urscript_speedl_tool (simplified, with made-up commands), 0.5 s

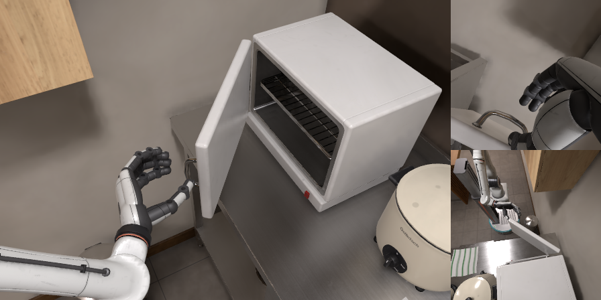R -122 683 540, 63 18 75, -77 2 64, 52, tips 22 30 177, 30 103 178, 6 103 178, -18 104 173, -39 107 155. Camera 1802, -1 74 67, 100 1 0

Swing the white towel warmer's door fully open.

speedl(in_tool([-0.121, -0.084, -0.008, 0.00, 0.00, 0.00]), a=5)
rq_move(157)
set_thumb([0.000, 0.000, 0.000])
set_index([0.000, 0.000, 0.000])
set_middle([0.000, 0.000, 0.000])
set_ring([0.000, 0.000, 0.000])
set_little([0.000, 0.000, 0.000])
